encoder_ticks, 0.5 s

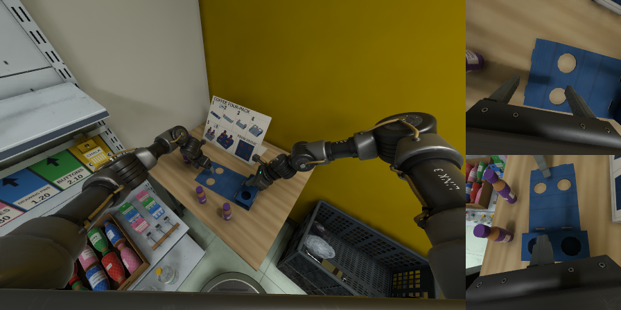R joints 87 26 -125 100 -18 -6 -92, 529 -66 114, 17 56 -81, 94 -34 -4, 0. L joints 61 15 -62 49 -68 -29 -103, 662 163 55, 20 -16 -97, -50 -87 4, 91. Torso joints 884. Base. Head 1 47. Camera 130 1 730, 68 1 -73, 2 -100 0
3041,2343,622,3184,1839,1981,1000,0,2744,2217,1345,2606,1273,1719,878,91,884,0,0,2048,2059,2581

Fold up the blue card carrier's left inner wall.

3003,2378,657,3144,1840,2048,858,0,2743,2217,1345,2604,1276,1720,876,90,886,0,0,2048,2060,2581
